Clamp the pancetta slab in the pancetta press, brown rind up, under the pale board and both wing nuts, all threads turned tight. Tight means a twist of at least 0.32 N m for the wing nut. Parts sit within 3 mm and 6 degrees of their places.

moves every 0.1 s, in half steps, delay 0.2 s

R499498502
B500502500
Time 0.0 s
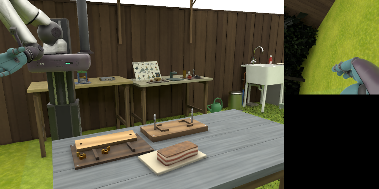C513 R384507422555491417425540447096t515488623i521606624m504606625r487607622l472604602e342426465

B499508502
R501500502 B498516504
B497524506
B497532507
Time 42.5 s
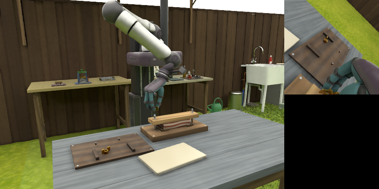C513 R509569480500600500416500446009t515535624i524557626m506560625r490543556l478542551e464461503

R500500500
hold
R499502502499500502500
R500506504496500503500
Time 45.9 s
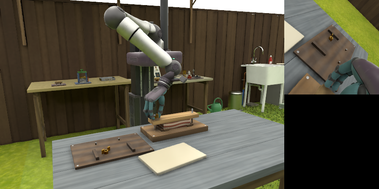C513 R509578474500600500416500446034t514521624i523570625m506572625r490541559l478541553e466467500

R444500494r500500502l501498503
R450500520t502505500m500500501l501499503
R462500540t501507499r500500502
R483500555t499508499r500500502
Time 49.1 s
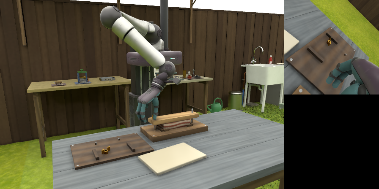C513 R501578472500600500416500446042t517516625i524572625m506573626r490540566l479539559e461467503

R514500558t497504499e502506497
R539502545t496501500e520514481
R553502525t496498500e531522474
R557502497t497496501e537520470
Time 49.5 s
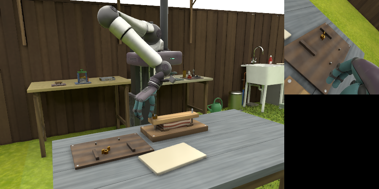C513 R499578480500600500415500447032t518526624i524572625m506573626r490540566l479539559e458466506

R549500474t498495501e535514474
R529498456t499495501e525510484
R509498448t501496501
R484498450t503496500
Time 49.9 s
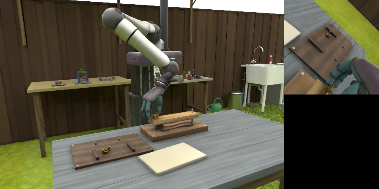C513 R508579479500600500416500446034t512524624i524572625m506573626r490540566l479539559e464469501

R462498461t504499500
R447498484t504501500
R443498507t504504500
R453498531t503505500e468490525
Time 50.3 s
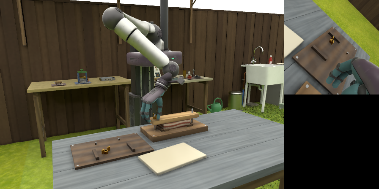C513 R504579471500600500416500446042t514516625i524572625m506573626r490540566l479539559e463468502

R468500549t501507499e472496521
R494500556t498507499e485504510
R517502555e502512497
R541500541t496501500e519520483
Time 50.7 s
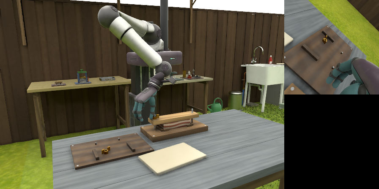C513 R498578477500600500415499447034t519523624i524572625m506573626r490540566l479539559e458466506

R553500520t496498500
R550500493t497496500
R538500473t498495500
R523500476t500495501
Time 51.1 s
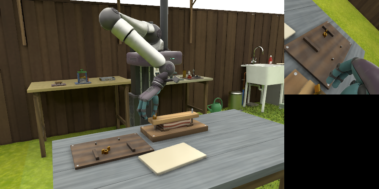C513 R504578482500600500416500446032t514526624i524572625m506573626r490540566l479539559e460468504

R510498485t502495501
Rt504496501
hold
Rt505499500
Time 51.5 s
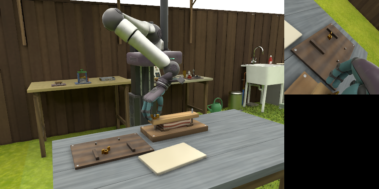C513 R508579478500600500416500446037t511520624i524572625m506573626r490540566l479539559e464469501

hold
Rt505500500
Rt504501500
hold
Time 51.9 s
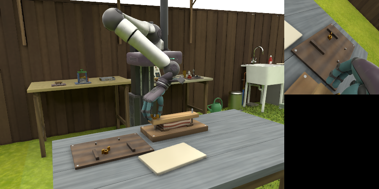C513 R508579478500600500416500446038t514519624i524572625m506573626r490540566l479539559e464469501

Rt503502500
hold
R501486503
R499464502t503502501
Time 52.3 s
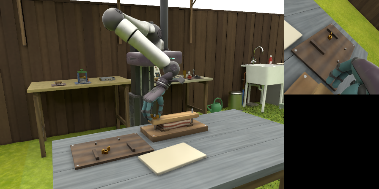C513 R508579478500600500416500446038t515520624i524572625m506573626r490540566l479539559e464469501

R497446501500506500500t501503500i500499500m500498499e490468515
R497442498500520500500t500508499i500497500m500496499r500500499l500501499e490468513
R484450487500532500500t500513497i500493499m500493498r500500497l501500497e489478512
R467464468500540500500t500514497i499492499m500492498l501500497
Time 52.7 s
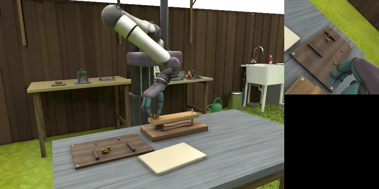C513 R508571477500600500413499450033t516523624i523571625m506571625r490540566l479539559e463465503

R448478450500542500500t499497501i500501500m500501501r500500501l500500502
R432490437500542500500l500500502
R424494430500542500500e479508513
R425496429500542500500l500500501e484518507
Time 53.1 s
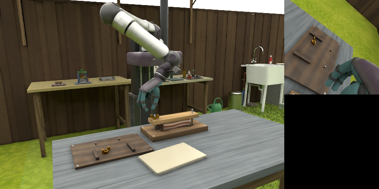C513 R501567471500600500405499470022t516530623i523567625m506567625r490540564l479539558e461463504

R429502433500542500500
R433506435500544500500
R435514439498544499500
R437522440498544499500
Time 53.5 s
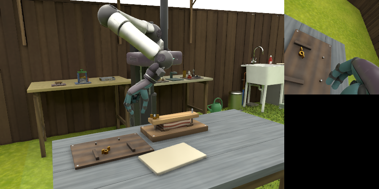C513 R487567457500600501400500499030t515524625i523570625m506569625r490540566l479539560e458466506

R440532444499542502500
R443540446499542502500
R445548447500542500500
R447554448500544500500
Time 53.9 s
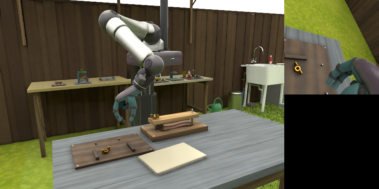C513 R476572446500600500403500526030t515524625i523570625m506569625r490540566l479539560e461474502

R448556450500544500500
R450556454497542501500
R456548460497536501500
R465536469497528501500
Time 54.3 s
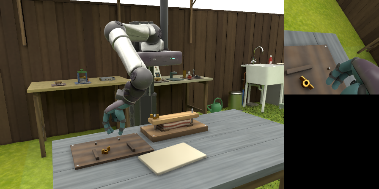C513 R468581438500600501412500548030t515524625i523570625m506569625r490540566l479539560e466483499

R477522480499518502500
hold
hold
hold
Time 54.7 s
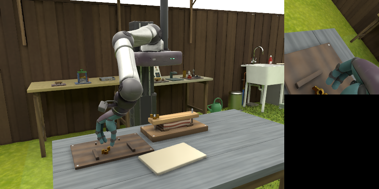C513 R462588432500600501421500561030t515524625i523570625m506569625r490540566l479539560e475495495

R501500503
hold
R498506503
R497518505498500499500
R494530506
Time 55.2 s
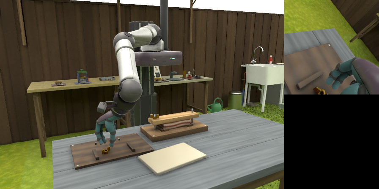C513 R461588432500600500421500562030t515524625i523570625m506569625r490540566l479539560e476496495

R493536508
R494532506t500506500i500496500m500495500
R496526507
R497516505t500506500i500496500m500495500
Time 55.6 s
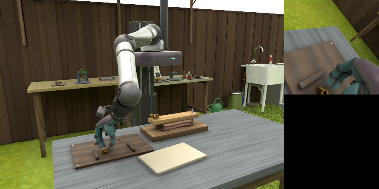C513 R460593433500600500421500562030t515524625i523570625m506569625r490540566l479539560e477500495

Rt500505500i500496500m500495500
Rt500505500i500496500m500495500
Rt500505500i500496500m500495500
Rt500506500i500496501m500495500
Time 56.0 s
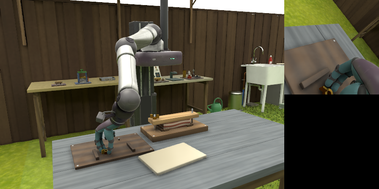C513 R460596433500600500421500562019t515531625i524565625m506563626r490540566l479539560e478502496

Rt500501499i500496500m500499499
Ri500494500
Rt500507498i500498499m500497499
Rt501514497i499497499m500494499r500500498l500500498
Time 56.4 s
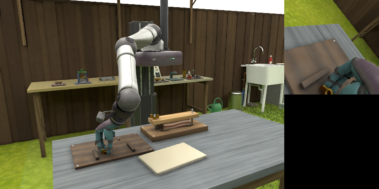C513 R460596433500600500421500562012t515533625i524560626m506560626r490540566l479539560e478502496

Rt502519494i499495497m500492497r500500497l501500497
Rt502516495i499494498
Rt502516495i499492497m500491496r500500497l501501497
R503492504500498500500t501515495i498491497r500500497
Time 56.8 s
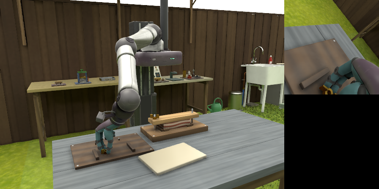C513 R460596433500600500421500562009t515535624i524561626m506559626r490540563l479539557e478502496

R506480506500494500500l500500498
R516466513499484502500r500500497l500500498
R530458524499472502500
R547452535500462500500r500501497l500501498e441430520
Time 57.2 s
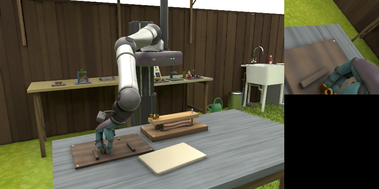C513 R460595434500600500420500560009t515535625i524561625m507558625r490540560l479540555e475498496

R562450546500458500500e448430519
R569450549500456500500e458434518
R567454549500456500500r499501499l500501499
R563458547501456498500
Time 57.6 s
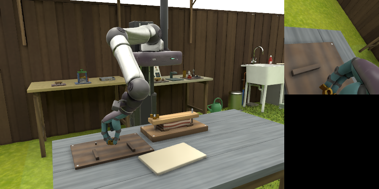C513 R469587439500600499408500540009t515535625i524561625m507558625r491541557l479540552e465486499

R560460545501456498500
R560460545502456501500r500501499l500501499
R560462545500456500500t501511497i499494498m499493497
R560462545500456500500r500502499
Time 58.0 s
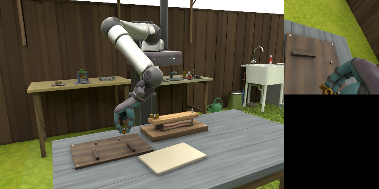C513 R480579447500600499401500514009t515535625i524561625m507558625r490542557l478541552e462475502

R558462544500456500500
R559462542500456500500m500494497e501460507
R559462542500456500500e501464507
R561466543500456500500e501466507
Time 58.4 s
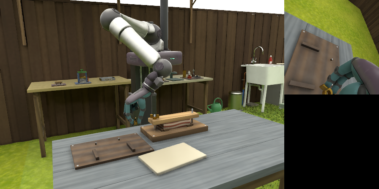C513 R490573454500600499401500486010t516534625i524560625m506558625r490543556l478542551e462467503

R560470545500456500500
R562476546502456501500t500513496i499494498
R562478546502458501500
R563484547500458500500e514482496
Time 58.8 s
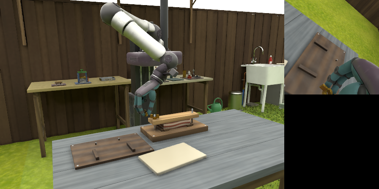C513 R501567462500600499408500460010t516534625i524560625m506558625r490543556l478542551e463461504

R563488547500456500500t500514495e515488494
R565494548501456498500i499493498m499494497
R566496546501456498500m499493497
R566498546500456500500
